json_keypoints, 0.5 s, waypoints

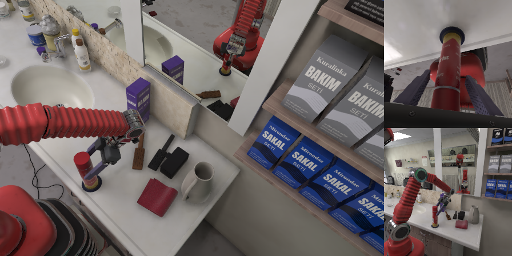R 373 -67 1002, -56 32 -77, -50 -87 0, 80. Camera 203 -542 1853, 56 28 -78, 62 -77 17
{"arm": {"points": [439.6, -105.8, 1094.1, 397.8, -23.9, 1002.2, 347.6, -110.6, 1002.3]}}

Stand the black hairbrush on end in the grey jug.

{"arm": {"points": [516.2, -130.3, 1148.5, 474.5, -68.1, 1048.4, 446.3, -132.3, 1044.9]}}
